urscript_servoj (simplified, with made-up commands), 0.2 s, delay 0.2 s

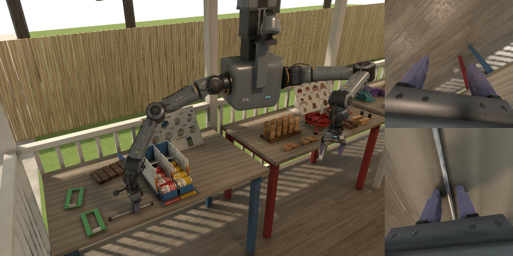R joints 20 76 -68 51 -43 16 -36, 231 -737 816, 0 0 -100, -97 -26 0, 32. L joints 107 50 -113 117 -76 5 -56, 425 249 1098, 0 -1 -100, -54 -84 0, 74. Torso joints 549. Base. Camera 1455 -685 1872, -87 20 -44, 24 97 -4
right: servoj([0.3423, 1.3216, -1.1820, 0.8945, -0.7460, 0.2720, -0.6303])
right: rq_move(168)
left: servoj([1.8622, 0.8644, -1.9720, 2.0506, -1.3228, 0.0881, -0.9838])
left: rq_move(53)
set_torso([0.549])
set_base([0.000, 0.000, 0.0000])

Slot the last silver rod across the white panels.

right: servoj([0.3439, 1.3166, -1.1831, 0.8854, -0.7466, 0.2745, -0.6345])
right: rq_move(255)
